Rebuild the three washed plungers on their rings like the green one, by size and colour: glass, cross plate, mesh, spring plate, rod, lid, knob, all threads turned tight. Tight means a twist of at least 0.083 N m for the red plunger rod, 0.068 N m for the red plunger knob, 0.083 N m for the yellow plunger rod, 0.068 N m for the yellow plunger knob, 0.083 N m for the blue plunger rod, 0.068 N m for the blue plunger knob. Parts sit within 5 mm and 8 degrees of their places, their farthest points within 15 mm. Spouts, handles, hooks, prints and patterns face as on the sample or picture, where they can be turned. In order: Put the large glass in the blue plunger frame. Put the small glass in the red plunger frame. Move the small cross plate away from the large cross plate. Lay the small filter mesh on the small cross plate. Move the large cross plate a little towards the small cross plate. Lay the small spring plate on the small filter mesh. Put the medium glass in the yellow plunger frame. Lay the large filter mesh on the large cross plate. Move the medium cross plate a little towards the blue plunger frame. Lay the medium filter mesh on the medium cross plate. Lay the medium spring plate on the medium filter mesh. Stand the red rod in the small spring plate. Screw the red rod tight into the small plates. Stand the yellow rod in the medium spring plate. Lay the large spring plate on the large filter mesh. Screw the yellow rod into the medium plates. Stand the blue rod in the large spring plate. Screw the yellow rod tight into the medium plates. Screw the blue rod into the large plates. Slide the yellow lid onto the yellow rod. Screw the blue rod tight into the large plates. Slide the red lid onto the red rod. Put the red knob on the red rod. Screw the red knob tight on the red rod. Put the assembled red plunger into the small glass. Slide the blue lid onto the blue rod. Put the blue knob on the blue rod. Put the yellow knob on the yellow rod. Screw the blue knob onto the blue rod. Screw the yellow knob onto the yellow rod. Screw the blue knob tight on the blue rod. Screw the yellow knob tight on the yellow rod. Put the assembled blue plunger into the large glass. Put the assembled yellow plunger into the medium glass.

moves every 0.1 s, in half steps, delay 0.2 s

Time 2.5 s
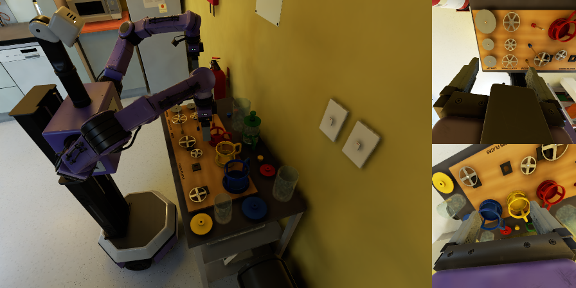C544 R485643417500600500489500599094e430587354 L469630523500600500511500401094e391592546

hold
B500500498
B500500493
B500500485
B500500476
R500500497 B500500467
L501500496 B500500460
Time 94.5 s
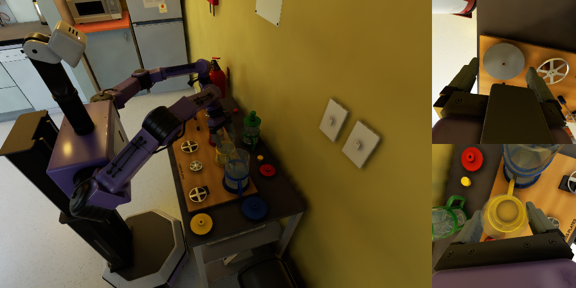C544 R506672431530591470429500430081e458599373 L477693547500600500530500404094e397641523

R497498498500528500500
R497498498500530500500
R498498499500528500500
R498498499500522500500
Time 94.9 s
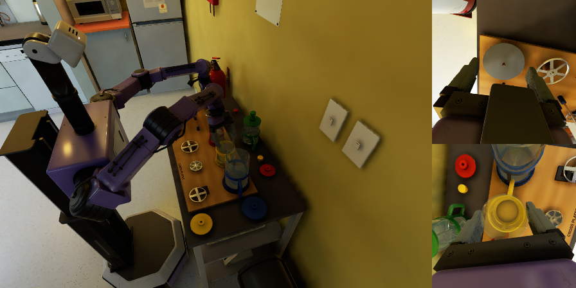C544 R506672430525591466419500442081e458601375 L477693547500600500530500404094e397641523

R498498499500514500500
hold
hold
hold
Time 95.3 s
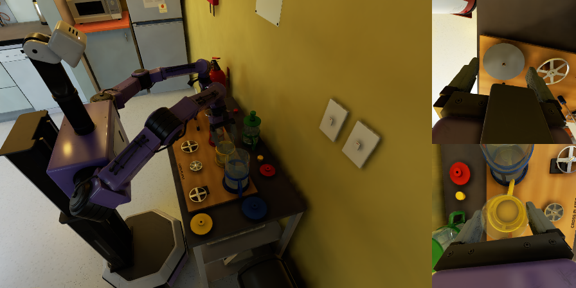C544 R506672430520591463412500453081e458603378 L477693547500600500530500404094e397641523

hold
hold
R498496499
hold
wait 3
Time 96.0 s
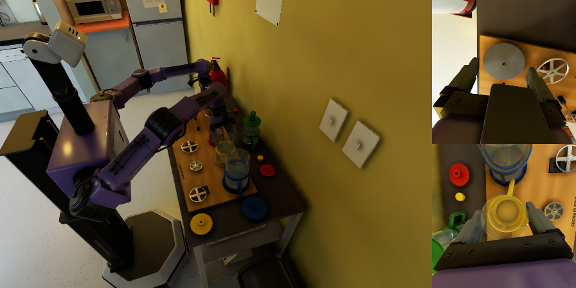C544 R506672430519591463411500454081e458603378 L477693547500600500530500404094e397641523

R501498498500500500511 L498510499
L498520499
L498530499
L500530500
L500522500
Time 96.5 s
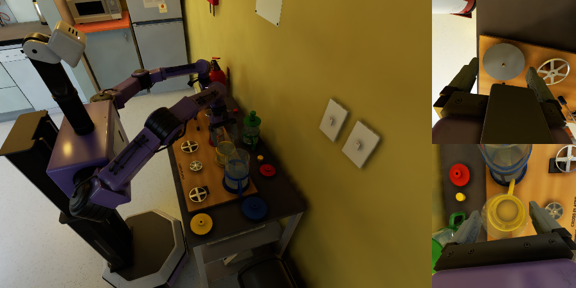C544 R506671430520591463411500454092e458603377 L477694546500600500529500404094e397642523

L500512500500500500493
R498488499
R497472498
R495446493502496501500e485466490
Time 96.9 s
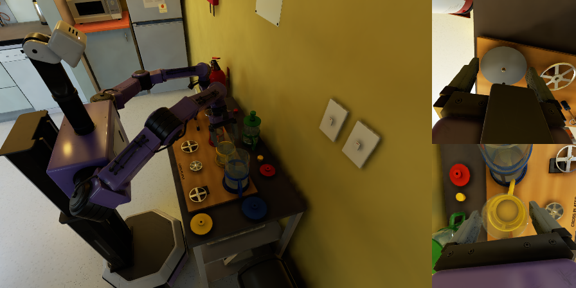C544 R506671430519591463411500454092e458603377 L477698547500600500530500404091e397643523

R491430485503490502493
R482434468506480505500
R471452453511468506500
R464474443514462508500
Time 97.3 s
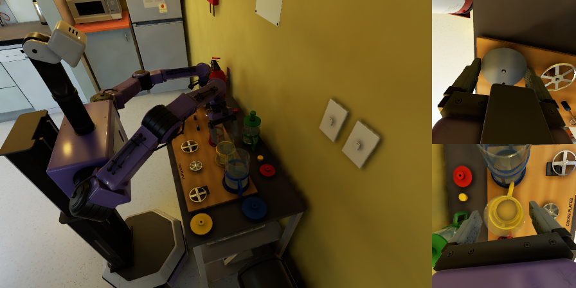C544 R505665429520591463412500453087e456599376 L477698547500600500530500404087e397643523

R459488439514458511500 L501496498
R457498438513456513500 L500486500
R456504439511456512500 L500472497
R456510439511456512500 L497448485
